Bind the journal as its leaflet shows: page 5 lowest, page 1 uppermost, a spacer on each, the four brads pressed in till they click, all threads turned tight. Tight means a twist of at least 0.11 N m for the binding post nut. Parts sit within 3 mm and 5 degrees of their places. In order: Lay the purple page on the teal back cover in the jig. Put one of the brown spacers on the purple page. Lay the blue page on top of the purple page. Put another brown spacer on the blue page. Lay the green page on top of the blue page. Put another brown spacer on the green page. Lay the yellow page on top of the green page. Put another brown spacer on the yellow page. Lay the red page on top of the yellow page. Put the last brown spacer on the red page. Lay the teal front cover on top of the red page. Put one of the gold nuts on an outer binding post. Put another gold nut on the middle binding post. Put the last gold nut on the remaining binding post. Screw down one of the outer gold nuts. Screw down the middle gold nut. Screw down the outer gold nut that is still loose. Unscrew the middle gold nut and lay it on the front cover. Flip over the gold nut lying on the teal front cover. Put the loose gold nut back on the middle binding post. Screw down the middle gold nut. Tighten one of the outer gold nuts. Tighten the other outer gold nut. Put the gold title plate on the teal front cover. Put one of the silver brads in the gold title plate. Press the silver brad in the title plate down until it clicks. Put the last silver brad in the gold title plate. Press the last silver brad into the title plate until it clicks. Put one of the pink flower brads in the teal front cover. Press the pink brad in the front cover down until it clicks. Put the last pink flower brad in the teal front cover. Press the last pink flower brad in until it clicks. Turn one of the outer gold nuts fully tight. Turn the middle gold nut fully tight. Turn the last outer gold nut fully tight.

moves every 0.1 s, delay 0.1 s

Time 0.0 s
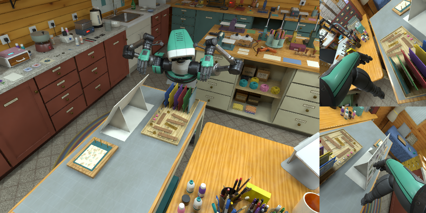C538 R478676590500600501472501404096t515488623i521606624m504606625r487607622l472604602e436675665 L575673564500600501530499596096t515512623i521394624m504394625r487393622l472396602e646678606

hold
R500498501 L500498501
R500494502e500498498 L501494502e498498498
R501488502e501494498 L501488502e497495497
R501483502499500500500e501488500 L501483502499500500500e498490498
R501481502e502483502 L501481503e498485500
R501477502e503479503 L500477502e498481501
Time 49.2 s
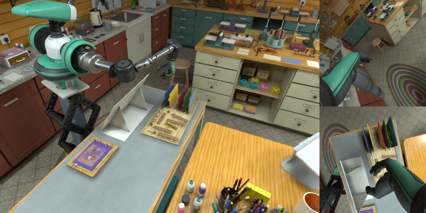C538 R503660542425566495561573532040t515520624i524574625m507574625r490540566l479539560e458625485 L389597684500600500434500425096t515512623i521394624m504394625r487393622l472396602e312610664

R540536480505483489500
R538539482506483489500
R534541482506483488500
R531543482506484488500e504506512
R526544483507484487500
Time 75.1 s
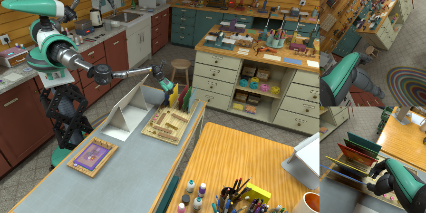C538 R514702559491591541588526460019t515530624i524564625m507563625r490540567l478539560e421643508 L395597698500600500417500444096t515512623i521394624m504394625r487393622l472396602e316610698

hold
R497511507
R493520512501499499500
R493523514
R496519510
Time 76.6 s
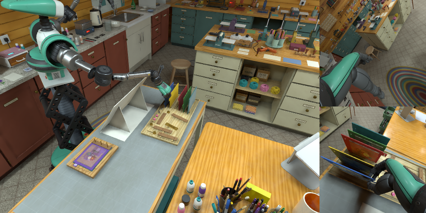C538 R511713565492591541589526461012t515533624i524559626m507560625r490540567l478539560e421647511 L395597697500600500417500444096t515512623i521394624m504394625r487393622l472396602e316610698

Rt500504500i500494500
Rt500504500i500499499
Rt501508497i499494497m499495498r500500499
Rt503527487i496484493m499485493r500500497l501501498
Rt506542474i494474488m498478488
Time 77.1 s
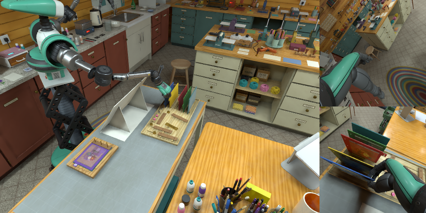C538 R511713565492591541589526461006t515537624i524556626m506559625r490540566l478539560e421647511 L395597697500600500417500444096t515512623i521394624m504394625r487393622l472396602e316610698

Rt508545469i493472485m498477486r500500497l501501497
R499500500t508543472i494474486m498478488r500500497
Rt511540473i494474486m497479488r500500497l501500498
Rt512542470i493473484m498478486r500500497l500500498
Rt513542470i494474485r500500497l500500498
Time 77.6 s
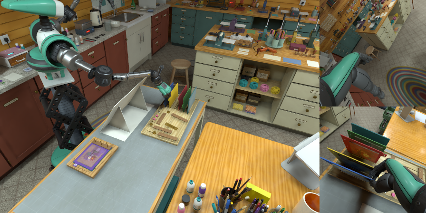C538 R511713565492591541589525461000t511542622i523553625m506556624r490540562l479540556e421647511 L395597697500600500417500444096t515512623i521394624m504394625r487393622l472396602e316610698

Rl500500498
Rm498478486r500501497l500501498
hold
hold
Rt513541472r500501499l500501498
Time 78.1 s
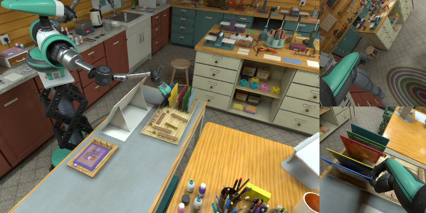C538 R511713565493591541589525461000t511542622i523553625m506555624r490540558l478541553e421647511 L395597697500600500417500444096t515512623i521394624m504394625r487393622l472396602e316610698

Rt512536478i495477488m498482489r500501498
Rt512531483i495480490m499484491
Rr499501499
Rr499502500
Rt511534480i494479489
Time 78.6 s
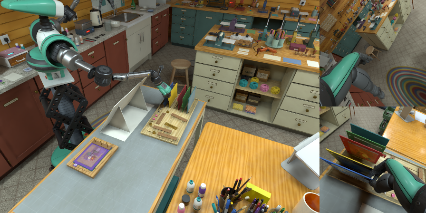C538 R511713565492591541589525461000t513541623i525553625m502555624r490542556l478542551e421647511 L395597697500600500417500444096t515512623i521394624m504394625r487393622l472396602e316610698

Rt511538476i493476487m504484490r500501500
Rt511541472i492474485m504481489
Rt510543470i493472484m503480487
Rm500479487
hold
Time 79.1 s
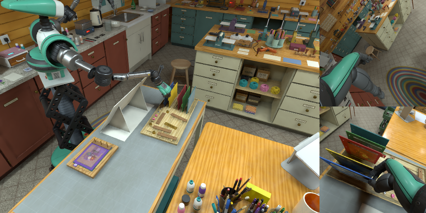C538 R511713565492591541589525461000t516541623i524553625m505554624r490543556l478542551e421647511 L395597697500600500417500444096t515512623i521394624m504394625r487393622l472396602e316610698

hold
hold
hold
hold
hold
